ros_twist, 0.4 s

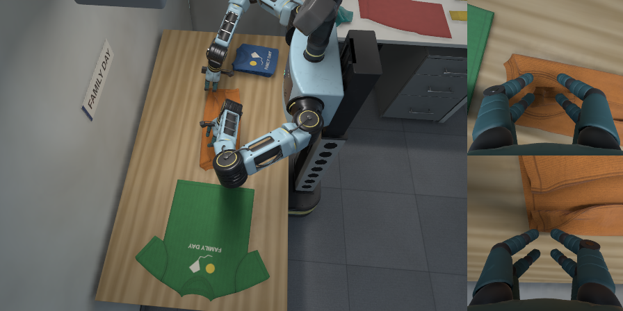R 440 -175 847, 21 0 -98, -2 100 -1, 16, tips 18 -17 131, 19 16 130, -19 16 130, -19 -16 130. L 399 121 862, 36 9 -93, 22 -98 -1, 34, tips 19 25 131, 19 -25 131, -19 -25 131, -19 25 131. Base. Camera 268 767 2039, 3 -44 -90, -100 -6 0

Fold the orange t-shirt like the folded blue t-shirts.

right_twist: {linear: {x: 0.005, y: -0.013, z: 0.002}, angular: {x: 0.01, y: 0.44, z: 0.00}}
right_gripper: {position: 0.009}
right_thumb: {thumb_x: 0.000, thumb_y: 0.005, thumb_z: 0.000}
right_index: {index_x: 0.000, index_y: -0.006, index_z: 0.001}
right_middle: {middle_x: 0.000, middle_y: -0.006, middle_z: 0.001}
right_ring: {ring_x: 0.000, ring_y: 0.004, ring_z: 0.001}
left_twist: {linear: {x: 0.023, y: -0.002, z: -0.004}, angular: {x: -0.13, y: 0.59, z: -0.03}}
left_gripper: {position: 0.034}
left_thumb: {thumb_x: 0.000, thumb_y: 0.000, thumb_z: 0.000}
left_index: {index_x: 0.000, index_y: 0.000, index_z: 0.000}
left_middle: {middle_x: 0.000, middle_y: 0.000, middle_z: 0.000}
left_ring: {ring_x: 0.000, ring_y: 0.000, ring_z: 0.000}
cmd_vel: {linear: {x: 0.000, y: 0.000}, angular: {z: 0.000}}
